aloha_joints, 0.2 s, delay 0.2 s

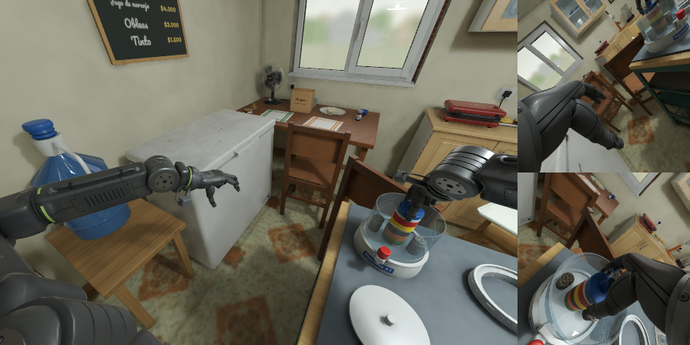R joints 116 27 -123 87 80 -56 70, 630 -122 190, -2 0 -100, 100 -8 -2, 61, tips 13 3 105, 19 76 106, 5 76 105, -8 33 50, -18 34 45. L joints 107 99 -112 124 83 -33 2, 457 350 159, 28 -12 -95, -87 39 -31, 72, tips 12 3 104, 20 -81 105, 5 -82 105, -9 -34 55, -18 -33 50. Torso joints 691. Base. Head 30 35. Camera 129 45 558, 71 40 -58, 50 -87 0
[1.870, 1.734, -1.950, 2.161, 1.455, -0.570, 0.034, 0.89, 0.012, 0.003, 0.104, 0.020, -0.081, 0.105, 0.005, -0.082, 0.105, -0.009, -0.034, 0.055, -0.018, -0.033, 0.050, 2.033, 0.465, -2.143, 1.524, 1.402, -0.970, 1.225, 0.75, 0.013, 0.003, 0.105, 0.019, 0.076, 0.106, 0.005, 0.076, 0.105, -0.008, 0.033, 0.050, -0.018, 0.034, 0.045, 0.691, 0.000, 0.000, 0.000, 0.520, 0.618]

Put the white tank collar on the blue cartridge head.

[1.869, 1.733, -1.951, 2.159, 1.456, -0.569, 0.032, 0.89, 0.012, 0.003, 0.104, 0.020, -0.081, 0.105, 0.005, -0.082, 0.105, -0.009, -0.034, 0.055, -0.018, -0.033, 0.050, 1.776, 0.613, -1.793, 1.302, 1.933, -0.899, -0.282, 0.75, 0.013, 0.003, 0.105, 0.019, 0.075, 0.106, 0.005, 0.076, 0.105, -0.008, 0.034, 0.053, -0.018, 0.033, 0.049, 0.691, 0.000, 0.000, 0.000, 0.519, 0.619]
